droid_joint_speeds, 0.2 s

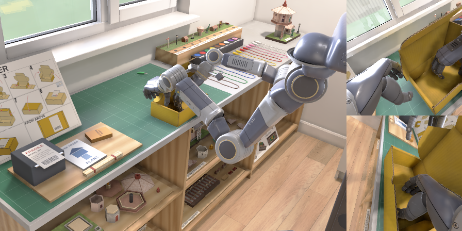R joints 5 47 -28 50 47 -67 -49, 613 -38 777, 1 -1 -100, 49 87 0, 51, tips 16 13 125, 21 78 125, 4 79 125, -12 80 122, -27 82 109. L joints 16 34 -21 79 32 -64 -2, 628 123 870, 13 -32 -94, -96 20 -20, 46, tips 15 -16 124, 20 -79 125, 4 -77 125, -13 -78 122, -27 -80 110. Torso joints 547. Base. Camera -198 1167 1572, 51 -70 -50, -78 -62 6

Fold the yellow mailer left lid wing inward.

[0.00, 0.01, 0.00, -0.01, 0.00, 0.00, 0.00, 0.51, -0.005, 0.004, -0.005, 0.000, 0.000, 0.000, 0.000, 0.000, 0.000, 0.000, 0.000, 0.000, 0.000, 0.000, 0.000, -0.19, -0.43, -0.20, 0.28, -0.58, 0.88, 0.21, 0.52, 0.000, 0.000, 0.000, 0.000, 0.000, 0.000, 0.000, 0.000, 0.000, 0.000, 0.000, 0.000, 0.000, 0.000, 0.000, 0.000, 0.000, 0.000, 0.00]
